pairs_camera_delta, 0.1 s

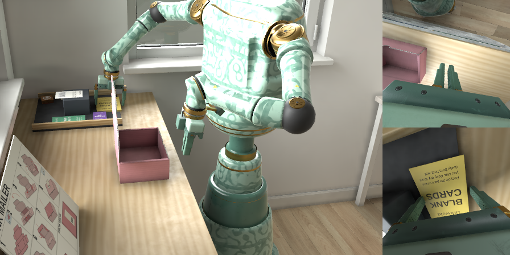R -371 -115 2021, -13 90 42, 96 2 27, 110. L -15 67 1355, -19 86 47, 20 50 -84, 9. Base. Camera 839, 4 -89 -45

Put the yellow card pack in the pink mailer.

R: position x=-3 y=-2 z=-1 rotation rx=+0.0 ry=+0.1 rz=-0.1 grip=+1 | L: position x=+0 y=+0 z=+0 grip=+1 | base forward=+0 left=+0 turn_left=+0.0
